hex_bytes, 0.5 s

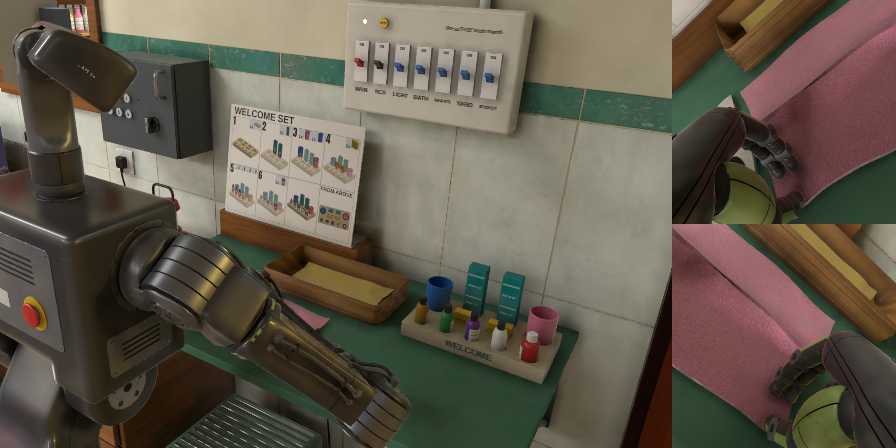R -106 682 970, -4 100 3, 44 -1 90, 16, tips 15 33 124, 24 63 126, 6 64 125, -10 40 66, -22 39 60. L -275 681 1081, 5 100 -2, -61 1 -79, 17, tips 15 -32 124, 24 -63 125, 6 -66 126, -10 -40 66, -22 -39 59. Base. Camera 1559, 2 39 92, 100 -4 0

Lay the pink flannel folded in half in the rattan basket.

8296BE7FB800800800D5C7FB8117F28017EA7FC80080080080080080080080080081C9407FB800800800FFF80B75E7CD7EE8617E880184D7D48017FE7CD80D7F37D4800800800
